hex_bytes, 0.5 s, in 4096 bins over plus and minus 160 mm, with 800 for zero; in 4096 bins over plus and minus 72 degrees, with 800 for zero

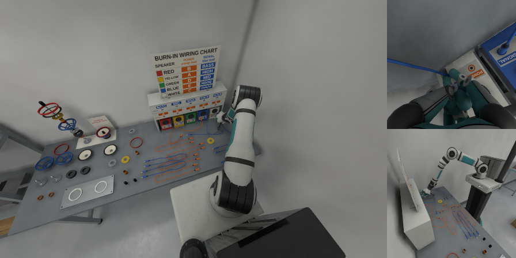R 219 874 796, -21 72 66, -22 -69 69, 19, tips 0 34 65, -13 14 87, 6 -4 142, -12 -1 142, 16 4 81. Base. Camera 919, 0 80 61, 100 0 0

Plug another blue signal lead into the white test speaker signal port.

7F9828805800800800F808008008008008008007F17F07E980B7E97F8800800800800800800
